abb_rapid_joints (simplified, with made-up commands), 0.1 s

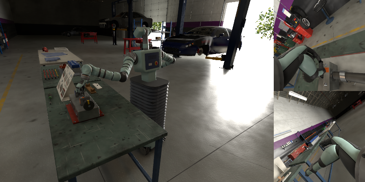R joints -6 73 -24 111 23 35 97, 402 -274 149, 21 98 -6, 98 -20 9, 81, tips 13 -10 103, 18 89 104, 3 90 105. L joints -41 48 78 81 66 -105 82, -57 812 193, 0 0 -100, 44 -90 0, 1, tips 15 -28 90, 16 -47 92, 5 -38 53. Torso joints 228. Base. Camera -1099 1230 666, 66 -64 -38, -69 -72 2
T_ROB_R: MoveAbsJ [-6.3,73.1,-23.5,111.3,23.4,35.2,97.5], v10, fine, tool0;
T_ROB_R: g_MoveTo 80.6;
T_ROB_R: Set_thumb [12.6,-10.3,103.3];
T_ROB_R: Set_index [17.8,89.0,104.3];
T_ROB_R: Set_middle [3.4,89.6,105.3];
T_ROB_L: MoveAbsJ [-40.8,48.1,78.5,80.9,65.5,-105.1,82.3], v10, fine, tool0;
T_ROB_L: g_MoveTo 1.1;
T_ROB_L: Set_thumb [14.8,-28.5,90.2];
T_ROB_L: Set_index [16.3,-46.8,91.8];
T_ROB_L: Set_middle [5.0,-37.5,53.0];
Set_torso [228.1];
Set_base [0.0,0.0,0.0];

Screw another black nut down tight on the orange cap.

T_ROB_L: MoveAbsJ [-40.6,47.6,78.0,80.9,64.8,-104.5,82.2], v40, fine, tool0;
T_ROB_L: g_MoveTo 0.0;
T_ROB_L: Set_thumb [16.2,-33.0,88.7];
T_ROB_L: Set_index [16.8,-42.2,89.6];
T_ROB_L: Set_middle [5.0,-37.6,52.9];
